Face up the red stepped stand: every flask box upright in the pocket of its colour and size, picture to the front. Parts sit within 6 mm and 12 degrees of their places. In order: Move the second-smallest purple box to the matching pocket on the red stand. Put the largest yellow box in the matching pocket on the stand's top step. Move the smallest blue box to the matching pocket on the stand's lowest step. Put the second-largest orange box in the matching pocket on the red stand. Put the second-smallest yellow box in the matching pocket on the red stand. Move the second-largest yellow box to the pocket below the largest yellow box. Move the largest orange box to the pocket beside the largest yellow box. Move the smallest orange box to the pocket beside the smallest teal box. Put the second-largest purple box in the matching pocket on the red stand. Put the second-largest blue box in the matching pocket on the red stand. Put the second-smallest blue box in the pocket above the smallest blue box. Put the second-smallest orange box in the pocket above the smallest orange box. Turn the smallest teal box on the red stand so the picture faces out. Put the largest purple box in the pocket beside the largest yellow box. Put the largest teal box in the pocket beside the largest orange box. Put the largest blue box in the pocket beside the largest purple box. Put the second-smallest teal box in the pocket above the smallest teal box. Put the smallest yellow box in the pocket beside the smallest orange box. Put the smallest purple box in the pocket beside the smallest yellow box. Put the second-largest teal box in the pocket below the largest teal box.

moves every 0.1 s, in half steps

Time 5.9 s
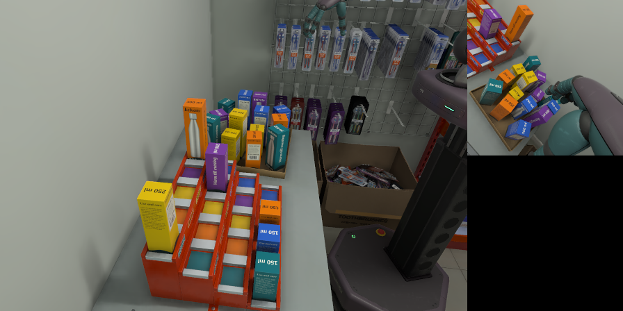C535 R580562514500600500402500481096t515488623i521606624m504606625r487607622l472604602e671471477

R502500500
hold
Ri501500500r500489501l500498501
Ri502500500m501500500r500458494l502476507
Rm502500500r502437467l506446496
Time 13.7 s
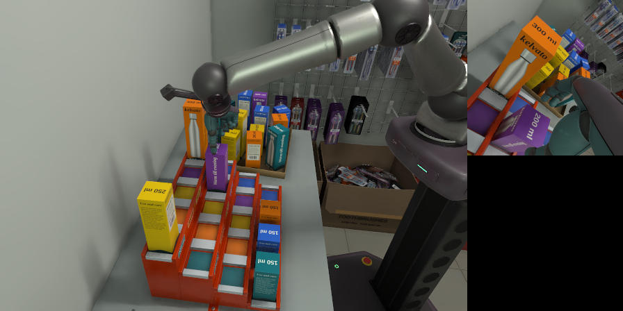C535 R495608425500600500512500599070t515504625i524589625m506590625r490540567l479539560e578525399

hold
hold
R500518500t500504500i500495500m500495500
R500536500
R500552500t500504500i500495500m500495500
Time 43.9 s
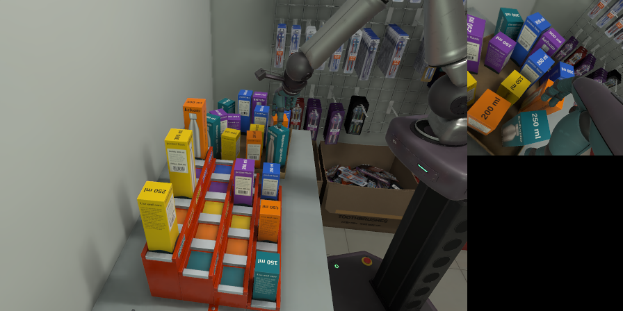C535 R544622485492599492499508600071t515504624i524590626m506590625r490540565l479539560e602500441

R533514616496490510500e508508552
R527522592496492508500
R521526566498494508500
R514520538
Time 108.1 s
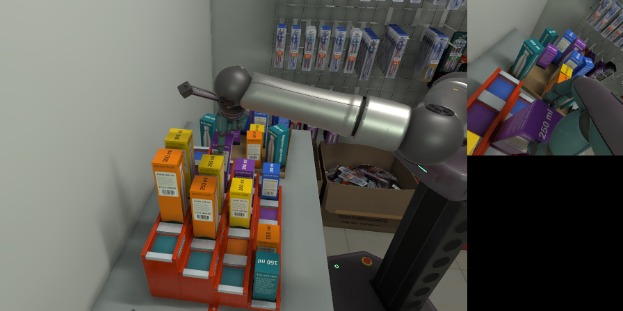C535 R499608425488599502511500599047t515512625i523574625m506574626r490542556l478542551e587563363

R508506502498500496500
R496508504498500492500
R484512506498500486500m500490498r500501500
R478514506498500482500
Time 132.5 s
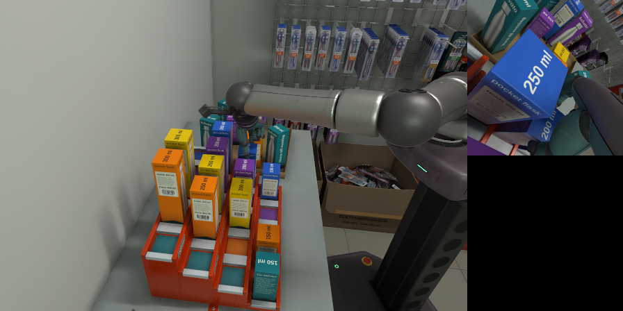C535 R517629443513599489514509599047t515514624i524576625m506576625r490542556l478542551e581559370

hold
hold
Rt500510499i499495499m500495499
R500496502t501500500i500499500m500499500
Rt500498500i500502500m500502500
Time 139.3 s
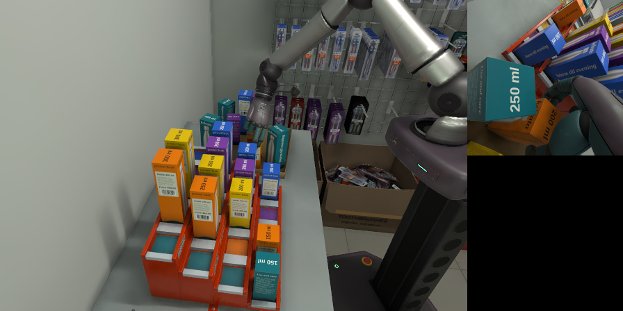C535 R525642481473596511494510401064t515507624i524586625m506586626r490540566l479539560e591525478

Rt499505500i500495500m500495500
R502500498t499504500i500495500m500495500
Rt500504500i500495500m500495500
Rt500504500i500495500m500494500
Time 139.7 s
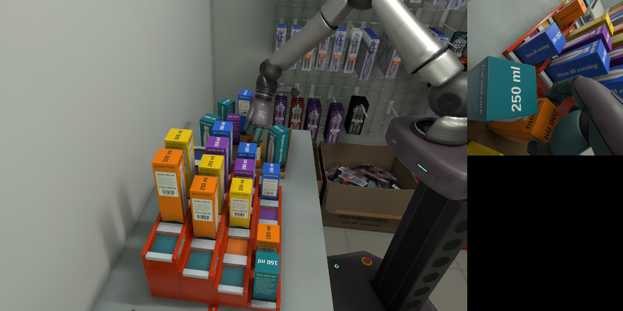C535 R525643481473596511494510401051t515513624i524579625m506579626r490540566l479539560e591525478

Rt500503500i500499500m500498499
R502498500t501511499i499496500m500496499r500501498l500500498
R502492500t501518498i499493499m500493498r500500497
R502482500t501519497i499491499m500492498r500500497l501500497
R502464498t501520497i499489499m500489498r500500497
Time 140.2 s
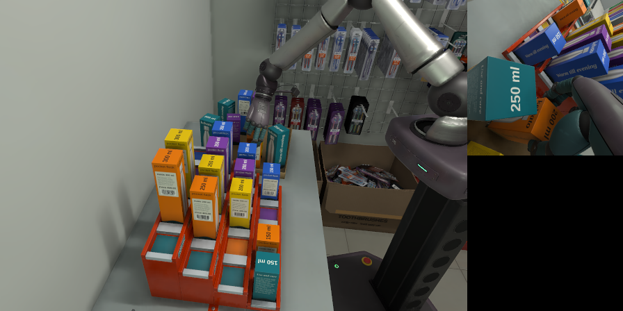C535 R525642482473596511494510401048t515515624i523578626m506578625r490540563l479539557e591525478

R502450498i499489498r500500497l501501498e512470478
R502450498r500500497l500500498
R502462498r500500497l500500498
R502478498
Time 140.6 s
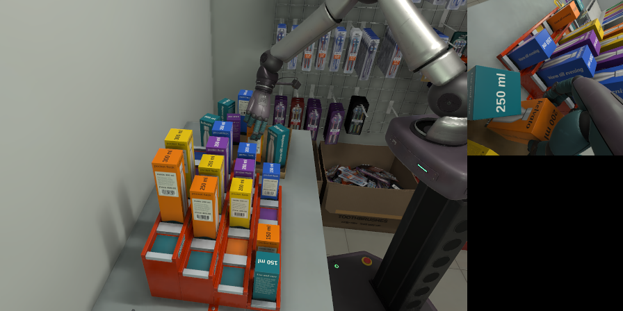C535 R525635481473596511494510401047t515515625i523577625m507577626r490540559l479540554e593520475

Rr500501498l500501498
hold
hold
R502474494500502502500r499501499l500501498
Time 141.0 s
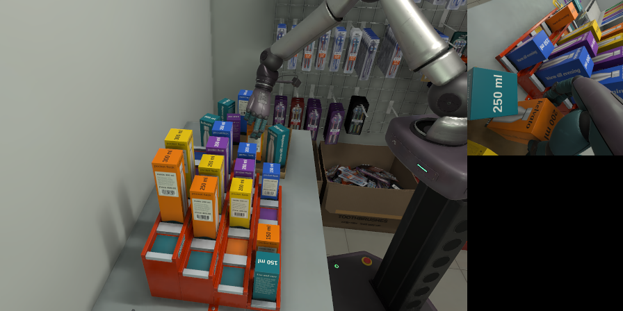C535 R525634481473596511494510401047t515515625i523577625m507577626r490541558l479541553e593520474

R500448488500502504500
R498414478500504506500
R496394468502504506500m499490497r500501499
R494380454502504506500
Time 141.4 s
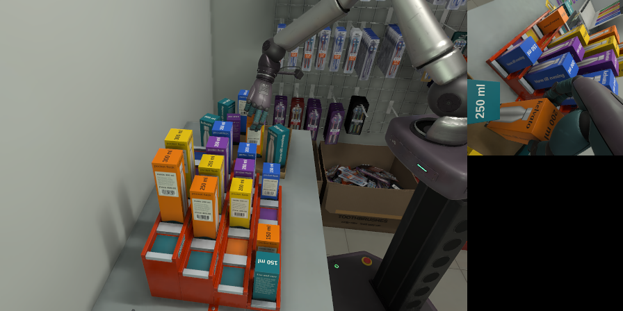C535 R524622479471595512492510401047t515515625i523577625m506577626r490542557l478542551e598513470

R495374442500504508500
R493374430500506508500
R491378418500506508500
R489390404500504508500
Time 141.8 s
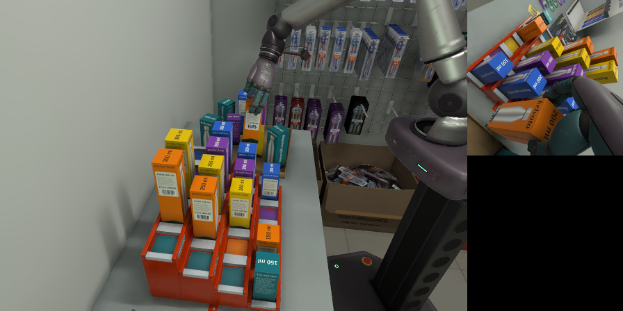C535 R522602468467594513488510401047t515515625i523577625m506577625r490542556l478542551e607502460

R489402392500504506500
R487420378500504506500
R487434370
R489452362500502504500t500520497i500490499
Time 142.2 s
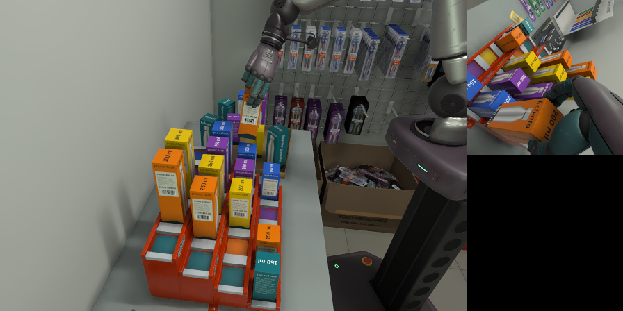C535 R520588449464592514486510402047t515515625i523577625m506577625r490542556l478542551e614496449

R487464360500502504500
R487474358
R487480356
R487488356500500502500
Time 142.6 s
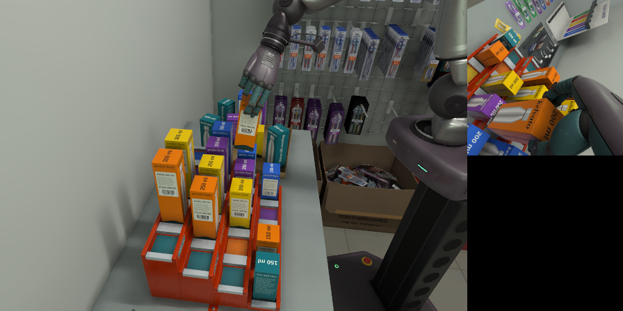C535 R517583425463592515485510402047t515515625i524577626m506577625r490542556l478542551e617494441

R487494356
R487506356
R485516358498502502500
R485532366
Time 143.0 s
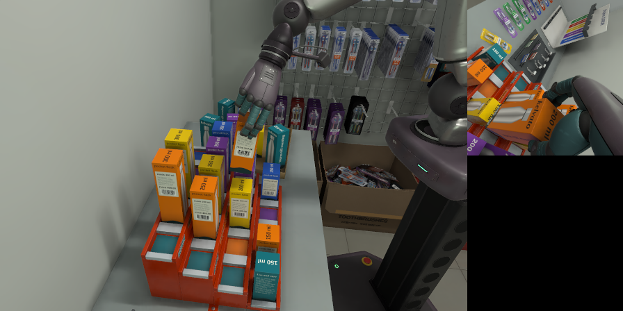C535 R515583401463592515484510402047t515515625i524577626m506577625r490542556l478542551e613494436

R485546380500502504500
R489568400
R491588420e434530469
R493604444e428536479
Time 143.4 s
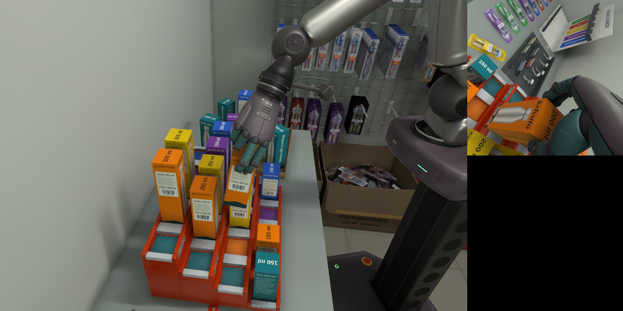C535 R512594382462591516483510402047t515515625i524577626m506577625r490542556l478542551e604498431

R494614466e426542489
R498616486e426548505
R502610498498498500500e430550517
R502594506
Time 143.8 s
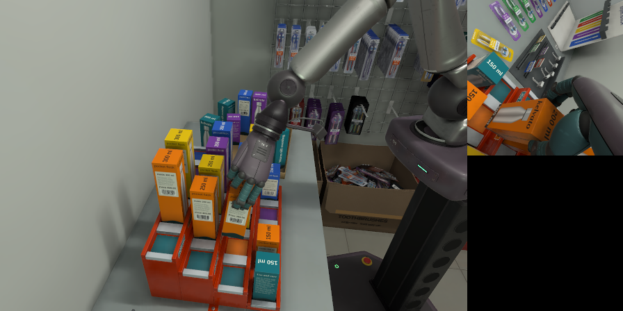C535 R511613378462591516483510402047t515515625i524577626m506577625r490542556l478542551e592505430

R504576510
R502546508
R502522506
hold
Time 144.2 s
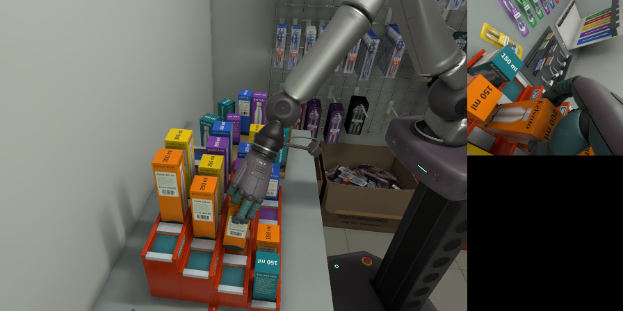C535 R511623379462591515484509402047t515515625i524577626m506577625r490542556l478542551e585511433

hold
hold
hold
hold
hold
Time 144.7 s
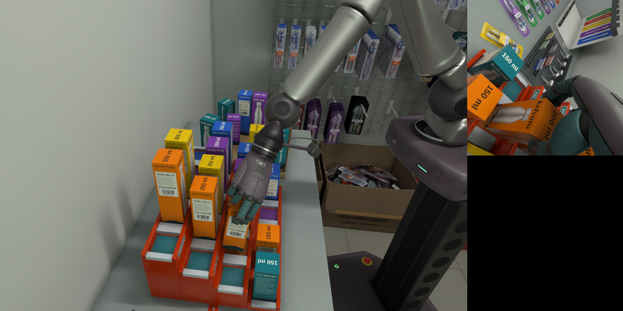C535 R511624379462591515484509402047t515515625i524577626m506577625r490542556l478542551e585511434

R502496504
hold
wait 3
R504500502
R506502502
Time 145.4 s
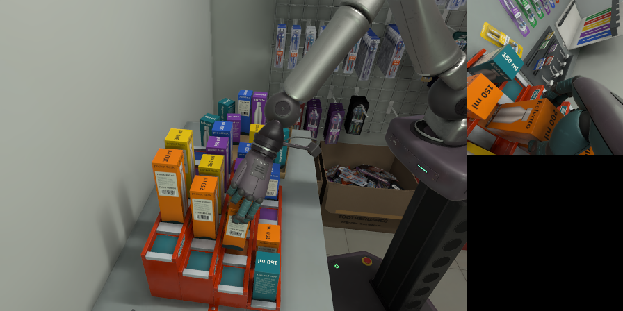C535 R511624379462591515484509402047t515515625i524577626m506577625r490542556l478542551e585511434

R508504500
hold
R506502500
R504504502
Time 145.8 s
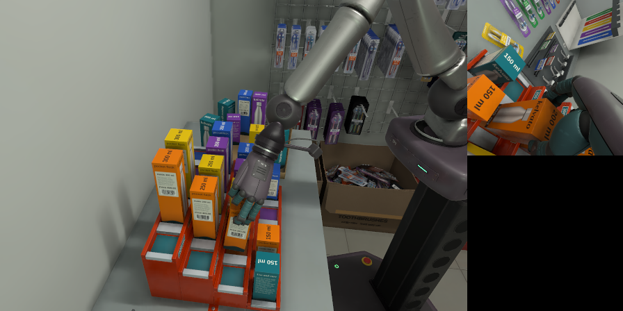C535 R512624379462591515484509402047t515515625i524577626m506577625r490542556l478542551e585511434

R504508502
R510510502
R514508500
R508508502498500496500
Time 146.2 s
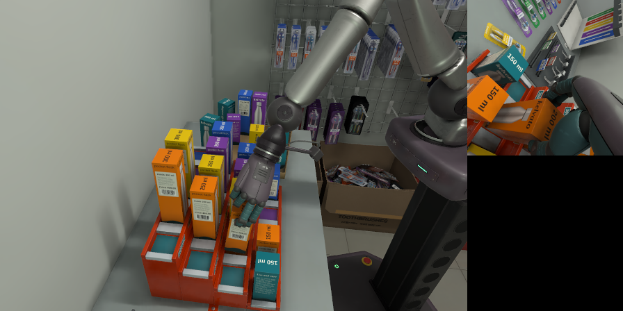C535 R513626379462591515484509402047t515515625i524577626m506577625r490542556l478542551e584512435

R496506502498500490500
R484510504496500484500
R478510504496500480500
R478510504498500482500
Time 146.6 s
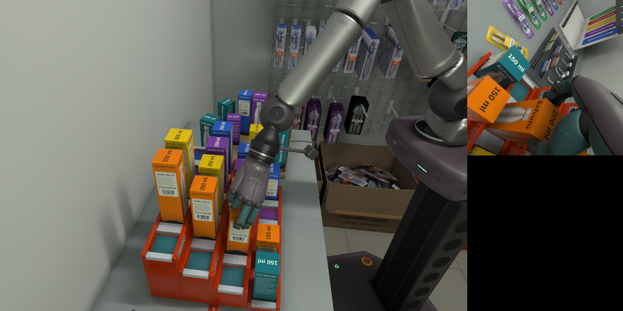C535 R511628379469594513485509402047t515515625i524577626m506577625r490542556l478542551e582514433

R484508504498500486500
R492504504
R498500504498500496500
R500498502500500498500
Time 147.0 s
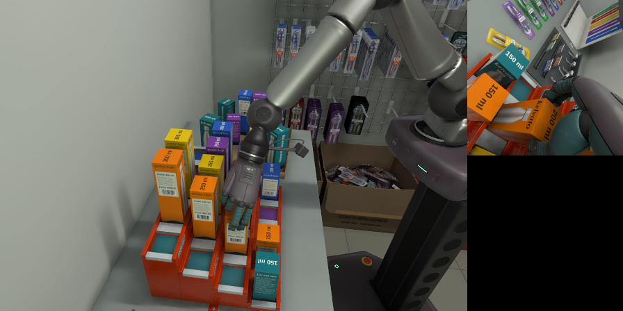C535 R509629379475596513485509402047t514515625i524577626m506577625r490542556l478542551e579516432

hold
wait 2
Rt501510499i499495499m500495499
Rt500501500i500501500m500500501
R502496502t500498500i500502500m500502500
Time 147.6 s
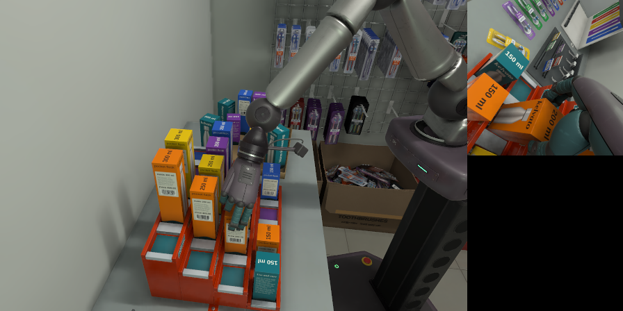C535 R509629379476596513485509402049t515513625i524578626m506578626r490542556l478542551e579516431

R502490504t500496500i500504500m500504500
R502466504498500496500t500491500i500511500m500510499r500499502l500499501
R504440500498500494500t500490500i500511500m500511500r500497503l501497503
R514430482498500488500t500494500i500507500r500499506l501498505
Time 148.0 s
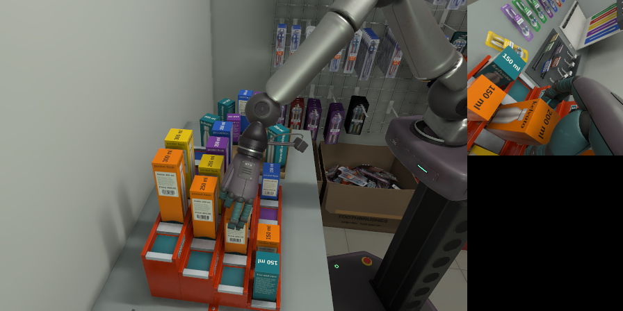C535 R509625380477597512485509401068t514505625i524588626m506587626r490541558l478540552e581514431

R530436458498500484500m500503500r500499504
R549468428498500480500t501501500r500500503l500500502
R563502407498502478500r500500502l500500502
R565548405498500478500r500500502e483522438
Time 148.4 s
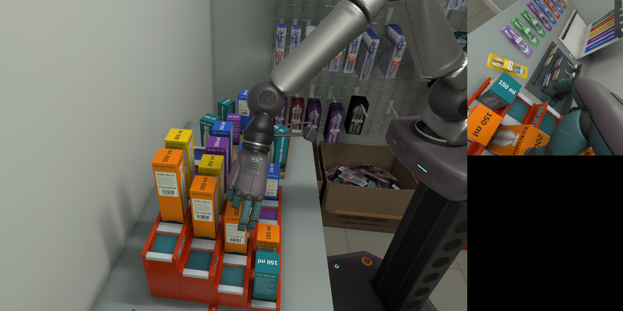C535 R516618370487599511486509401071t515503625i524590626m506590626r490540563l478539556e585511425

R559580417498500478500r500500502l500500502e463542444
R543596438498500480500r500500502
R530588456498502484500r500500502l501500502
R516560476
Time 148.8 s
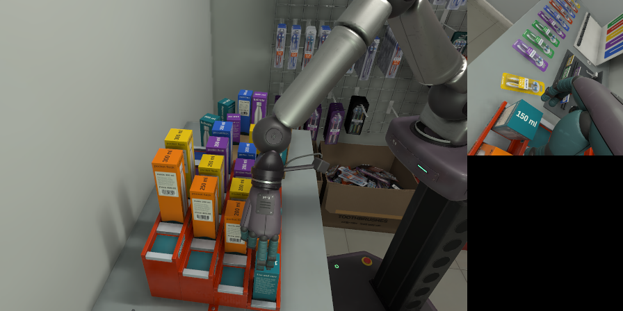C535 R524632357499599511487511401071t515504625i524590626m506590626r490540565l478539559e578518417

R510530490500500496500
hold
hold
hold
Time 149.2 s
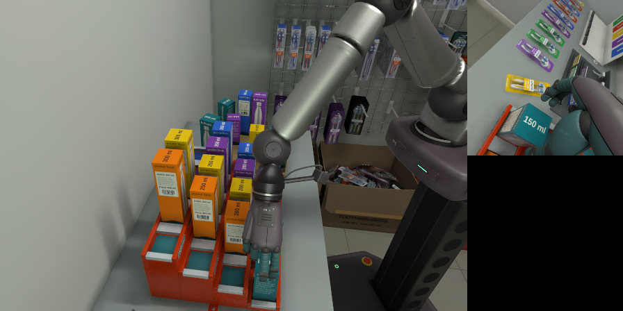C535 R526636356501599511487511401071t515504625i524590626m506590626r490540566l479539559e577521415

R502514504t500503500i500496500m500495500
R502532504498500500500
R502546504t500503500m500495500
R500550502t500503500i500496500m500495500
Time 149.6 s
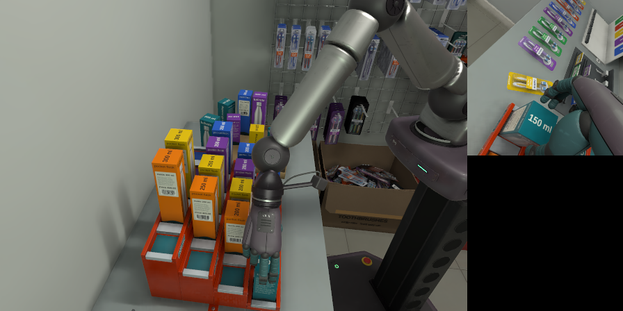C535 R526642356501599510487510401064t515507625i524586626m506585626r490540566l479539559e574523416

R500538502t500503500m500495500
R502524502t500503500i500496500m500495500
R502510502t500503500i500496500m500495500
Rt500504500i500495500m500494500
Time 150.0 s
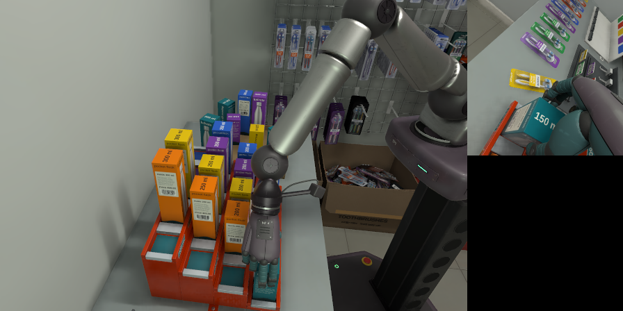C535 R526646356501599510487510401054t515510625i524581626m506578626r490540566l479539559e572527416

Ri500495500m500494500
Rt499499500i500495500m500499500
Ri500494500
Ri500494500
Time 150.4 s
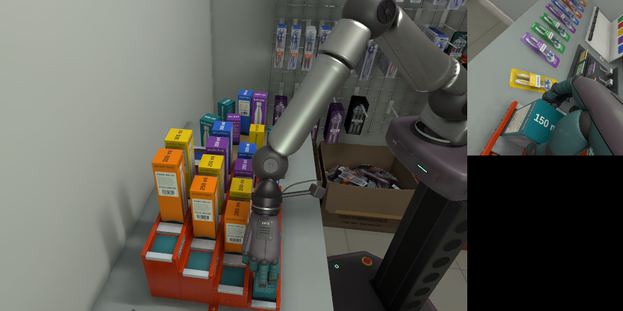C535 R526646356501599510487510401052t515509625i524575626m506576626r490540566l479539559e572527416

R502492502t501508499i500497499m500495498
R502482502t501516499i499495499m500492498r500500497l500500498
R502464502t502522497i499492498m500491497
R502450502t501520497m500491498r500500497l501500497
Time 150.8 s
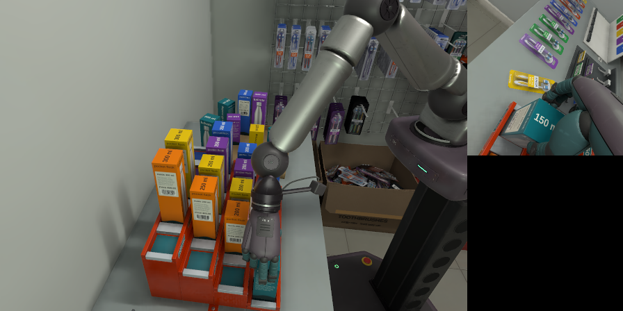C535 R526643356501599510487510401048t515512624i524575625m506575625r490540563l479539558e573526416

R502452502t501520497i499489498m500489498r500500497
R502462502r500500497l501501497
R502478502r500500497
hold
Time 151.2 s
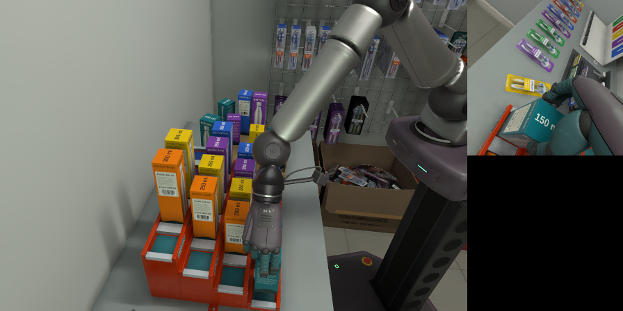C535 R526638356501599510487510401047t515512624i524575625m507575626r490540560l479540555e576522416

Rr500501497l500500498
hold
hold
R506490502500510500500m499489497r499501498l500501499
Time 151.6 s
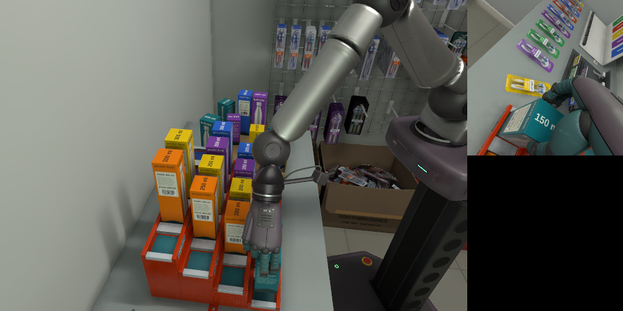C535 R526637356501599510487510401047t515512624i524575625m507575626r490541558l479540553e576521416

R508480502500522502500
R512470500500538504500
R514462500502550506500r500502499l500501499
R514458498502560506500
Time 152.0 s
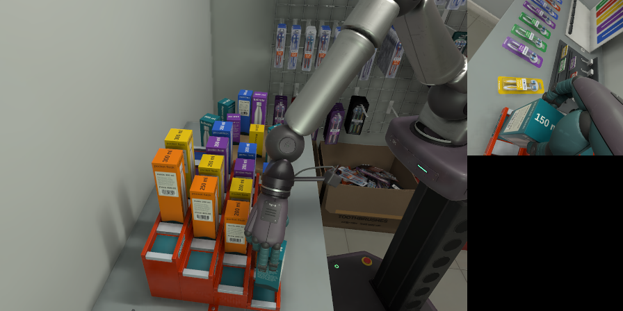C535 R527633356502599510466510407047t515512624i524575625m506575626r490542556l478541551e581516415

R512458498504566506500
R508458498504570506500
R506462498504570506500
R502468500504572506500
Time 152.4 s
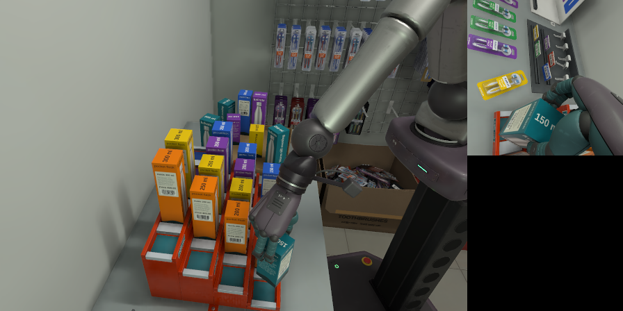C535 R529627355503599512432511428047t515512624i524575625m506575626r490543556l478542551e595508403

R498476500504572506500
R494488500506572504500
R490500500506572504500e599556347
R488518500508572504500
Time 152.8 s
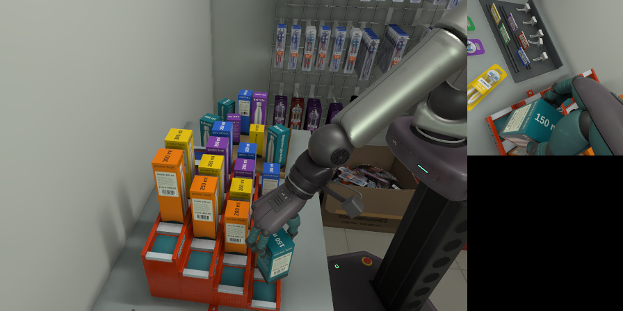C535 R528626355507599512408511462047t515512624i524575625m506575626r490543556l478542551e611511381

R486534502508572504500
R484550502508568504500
R484560502508562504500
R486562502506550502500
